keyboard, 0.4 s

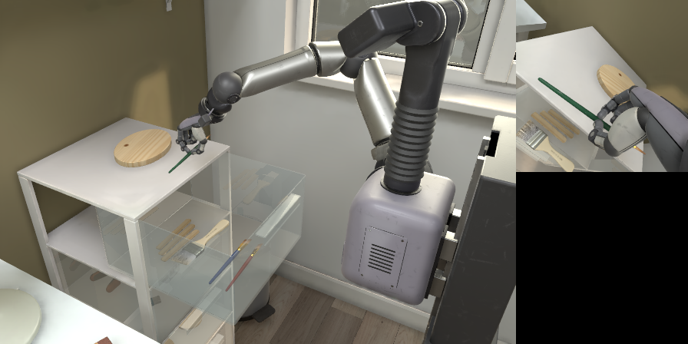R -156 523 952, -3 99 -11, -86 3 51, 0, tips 14 30 90, 16 45 92, 5 37 54, -8 36 48. Camera 802, 1 51 86, 100 -1 0

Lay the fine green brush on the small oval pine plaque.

> a70 r1 w66 i4 q1 j5
